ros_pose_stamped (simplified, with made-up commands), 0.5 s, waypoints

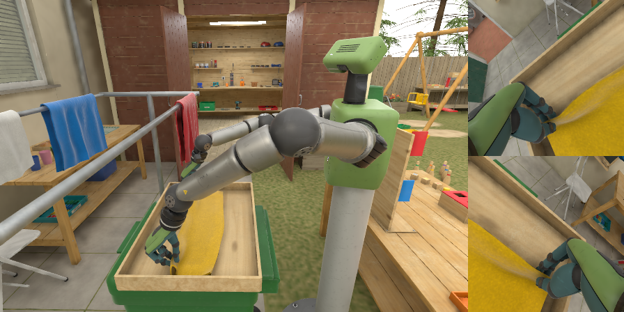R 662 86 938, -26 -7 -96, 93 25 -27, 2, tips 16 33 125, 25 50 126, 8 50 125, -11 43 56, -22 42 51. L 555 492 938, -25 -7 -97, -93 -24 26, 2, tips 15 -31 125, 25 -47 125, 5 -49 125, -10 -43 56, -22 -41 51. Camera 217 979 1473, 26 -90 -36, -96 -27 -1
right_pose: {position: {x: 0.6619, y: 0.0862, z: 0.9379}, orientation: {x: -0.604, y: -0.785, z: 0.108, w: 0.083}}
right_gripper: {position: 0.0019}
right_thumb: {thumb_x: 0.0157, thumb_y: 0.0330, thumb_z: 0.1250}
right_index: {index_x: 0.0252, index_y: 0.0496, index_z: 0.1255}
right_middle: {middle_x: 0.0076, middle_y: 0.0501, middle_z: 0.1248}
right_ring: {ring_x: -0.0105, ring_y: 0.0428, ring_z: 0.0558}
right_little: {little_x: -0.0219, little_y: 0.0415, little_z: 0.0510}
left_pose: {position: {x: 0.5549, y: 0.4919, z: 0.9383}, orientation: {x: 0.785, y: -0.606, z: -0.080, w: 0.105}}
left_gripper: {position: 0.0021}
left_thumb: {thumb_x: 0.0147, thumb_y: -0.0311, thumb_z: 0.1253}
left_index: {index_x: 0.0246, index_y: -0.0473, index_z: 0.1247}
left_middle: {middle_x: 0.0052, middle_y: -0.0493, middle_z: 0.1248}
left_ring: {ring_x: -0.0099, ring_y: -0.0432, ring_z: 0.0555}
left_little: {little_x: -0.0216, little_y: -0.0414, little_z: 0.0506}

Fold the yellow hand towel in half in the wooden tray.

right_pose: {position: {x: 0.6812, y: 0.0921, z: 0.9221}, orientation: {x: -0.604, y: -0.785, z: 0.108, w: 0.081}}
right_gripper: {position: 0.0000}
right_thumb: {thumb_x: 0.0170, thumb_y: 0.0585, thumb_z: 0.1152}
right_index: {index_x: 0.0207, index_y: 0.0384, index_z: 0.1207}
right_middle: {middle_x: 0.0052, middle_y: 0.0401, middle_z: 0.1194}
right_ring: {ring_x: -0.0107, ring_y: 0.0428, ring_z: 0.0554}
right_little: {little_x: -0.0212, little_y: 0.0408, little_z: 0.0514}
left_pose: {position: {x: 0.5755, y: 0.4979, z: 0.9233}, orientation: {x: 0.785, y: -0.606, z: -0.079, w: 0.101}}
left_gripper: {position: 0.0000}
left_thumb: {thumb_x: 0.0175, thumb_y: -0.0588, thumb_z: 0.1152}
left_index: {index_x: 0.0203, index_y: -0.0374, index_z: 0.1205}
left_middle: {middle_x: 0.0050, middle_y: -0.0401, middle_z: 0.1200}
left_ring: {ring_x: -0.0103, ring_y: -0.0428, ring_z: 0.0557}
left_little: {little_x: -0.0211, little_y: -0.0411, little_z: 0.0512}
